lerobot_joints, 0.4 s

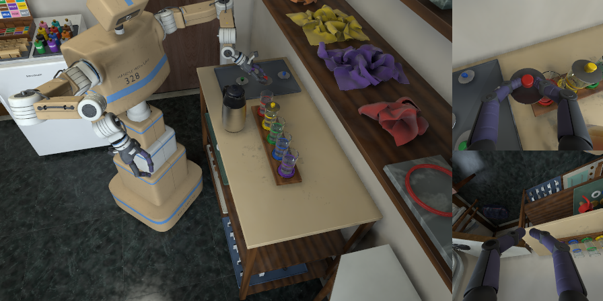R joints 138 58 -125 104 -66 13 27, 465 -381 273, 41 14 -90, -33 94 0, 5, tips 0 -11 146, 0 10 147. L joints 104 52 -108 115 -76 -49 -95, 519 416 205, 72 34 -60, 43 -90 0, 16, tips 0 16 146, 0 -16 146. Torso joints 503. Base. Camera 1044 -805 1205, -33 54 -77, 84 54 2
{"right_j1.pos": 138.1, "right_j2.pos": 58.4, "right_j3.pos": -125.2, "right_j4.pos": 104.3, "right_j5.pos": -66.0, "right_j6.pos": 13.0, "right_j7.pos": 26.8, "right_grip.pos": 4, "right_thumb_x.pos": 0.0, "right_thumb_y.pos": -11.5, "right_thumb_z.pos": 146.0, "right_index_x.pos": 0.0, "right_index_y.pos": 10.4, "right_index_z.pos": 146.9, "left_j1.pos": 104.1, "left_j2.pos": 52.4, "left_j3.pos": -108.1, "left_j4.pos": 115.1, "left_j5.pos": -75.9, "left_j6.pos": -49.2, "left_j7.pos": -94.6, "left_grip.pos": 12, "left_thumb_x.pos": 0.0, "left_thumb_y.pos": 16.0, "left_thumb_z.pos": 145.7, "left_index_x.pos": 0.0, "left_index_y.pos": -16.3, "left_index_z.pos": 146.3, "t1.pos": 503.0, "forward.pos": 0.0, "left.pos": 0.0, "turn_left.pos": 0.0}

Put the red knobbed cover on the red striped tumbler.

{"right_j1.pos": 138.1, "right_j2.pos": 58.5, "right_j3.pos": -125.2, "right_j4.pos": 104.3, "right_j5.pos": -66.1, "right_j6.pos": 13.1, "right_j7.pos": 26.8, "right_grip.pos": 4, "right_thumb_x.pos": 0.0, "right_thumb_y.pos": -11.5, "right_thumb_z.pos": 146.0, "right_index_x.pos": 0.0, "right_index_y.pos": 10.4, "right_index_z.pos": 146.9, "left_j1.pos": 108.2, "left_j2.pos": 46.1, "left_j3.pos": -114.1, "left_j4.pos": 115.1, "left_j5.pos": -75.1, "left_j6.pos": -47.3, "left_j7.pos": -89.2, "left_grip.pos": 1, "left_thumb_x.pos": 0.0, "left_thumb_y.pos": 4.0, "left_thumb_z.pos": 140.3, "left_index_x.pos": 0.0, "left_index_y.pos": 3.4, "left_index_z.pos": 138.4, "t1.pos": 503.0, "forward.pos": 0.0, "left.pos": 0.0, "turn_left.pos": 0.0}
